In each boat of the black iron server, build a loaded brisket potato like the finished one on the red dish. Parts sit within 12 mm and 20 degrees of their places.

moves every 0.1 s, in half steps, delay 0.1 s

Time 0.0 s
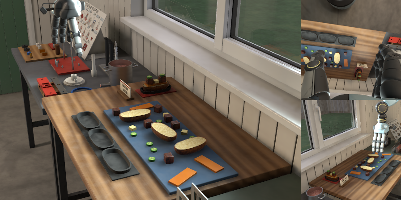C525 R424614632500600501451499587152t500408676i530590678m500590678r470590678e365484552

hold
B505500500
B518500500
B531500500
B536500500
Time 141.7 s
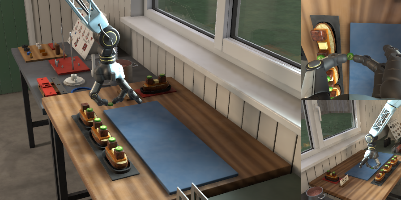C525 R457675632503600502592496539014t500478658i530600673m500516660r470610669e391515596

R412488512
R434496509
R454502504
R476502501
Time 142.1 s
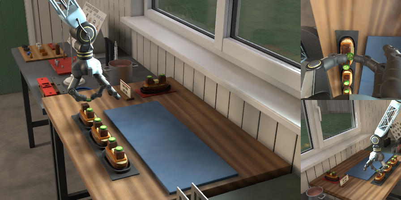C525 R437672635503600501592496539014t500478658i530600673m500516660r470610669e380508597

hold
R500500500
hold
R500502500
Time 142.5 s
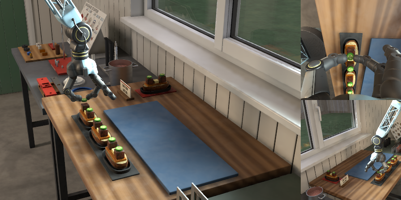C525 R434672635503600501592497539014t500478658i530600673m500516660r470610669e378507598

R502512502
R504522501t500503499m500497498
R504520501t500501500m500499500
R502510500t500499500m500501500
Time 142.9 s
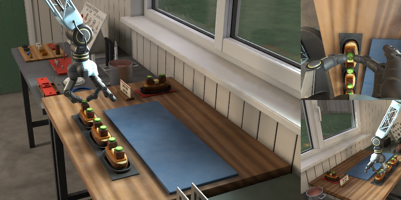C525 R435675635502600501592497539014t500478658i530600673m500516660r470610669e379509599

R500504500
Rt500498500m500501500
Rt500498500m500502500
Rt500496500m500504500
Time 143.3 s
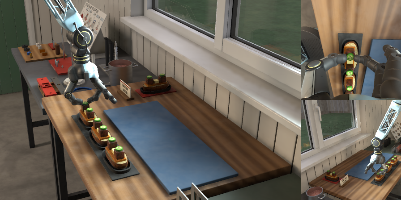C525 R435676635502600501592497539017t500477658i530600673m500517660r470610669e380510599

Rt500495500i500508496m500507500r500505497
R500498500t500497500i500516490m500505500r500507494
R498484500t500499500i500519488r500506495
R498466498t500501500i500514490r500505496
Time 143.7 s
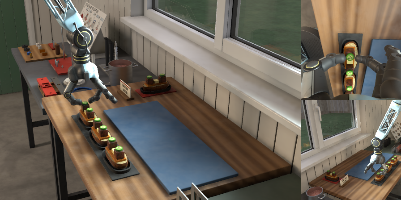C525 R435676635502600501592497539027t500473658i530610668m500523660r470613667e380509599

R495442495t500498500i500510492m500504500r500506495
R491424490t500494500m500507500r500513489
R483412479t500490501i500504497m500510500e450444462
R475410471498500502500t500489505m500511504
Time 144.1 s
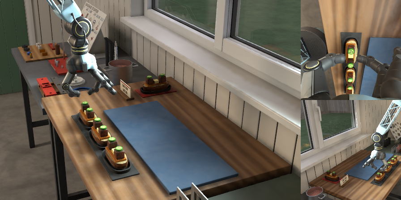C525 R433663634503600502592497539034t500471657i530623658m500528660r470617664e372499592

R465422463t500488510i500501499m500512510r500505496
R462436458497500503500t500488514m500508512r500505496
R464456461t500488514m500506511r500503497
R472472467t500488510i500503497m500511509
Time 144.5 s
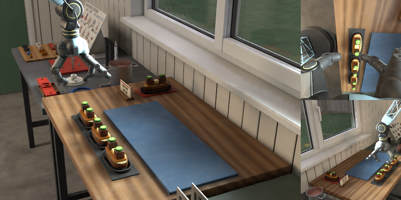C525 R426646626502600501592498539062t500456669i530622660m500541671r470624658e363488581

R483488481498500502500t500489505m500513506
Rt500489501m500514503r500503497
Rt500489499m500512500
Rt500489499m500512500
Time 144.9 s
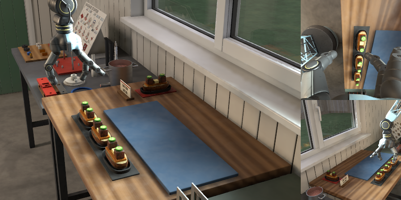C525 R423644623501600500592499539090t500442677i530622660m500556678r470622660e361486579

R500500498t500489500i500504496m500512500
Rt500488500m500512500
Rt500487500m500511500
Rt500489500i500503497m500511500
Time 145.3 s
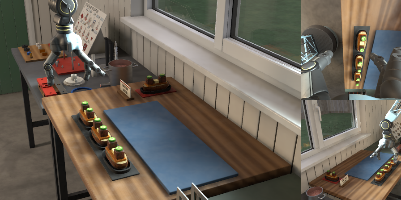C525 R423644622501600500592499539118t500429676i530622659m500570678r470622659e361486579

Rt500488500m500511500
Rt500487500m500511500
Rt500488500i500503497m500511500
Rt500494501m500508500
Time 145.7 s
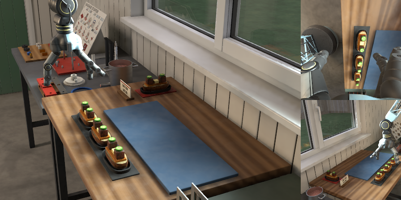C525 R423644622501600500592499539147t500414676i530621660m500584678r470622659e361486579

Rt500496500
Rt500497499i500503497m500501500
Rt500498499
hold
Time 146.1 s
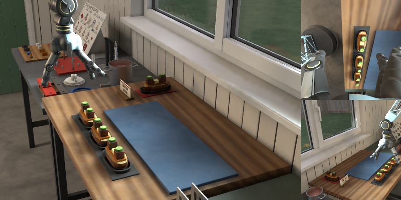C525 R423644622501600500592499539152t500409677i530620661m500591678r470622659e361486579

Ri500503497
hold
Ri500503497
Ri500503497
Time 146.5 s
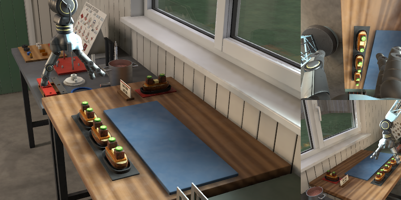C525 R423644622501600500592499539152t500408676i530618662m500590678r470622659e361486579

Ri500506494
hold
hold
hold
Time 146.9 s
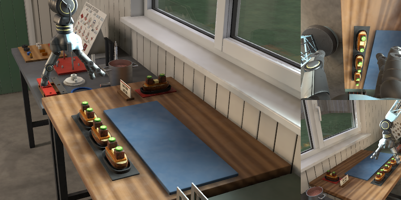C525 R423644622501600500592499539152t500408676i530617663m500590678r470622659e361486579

done
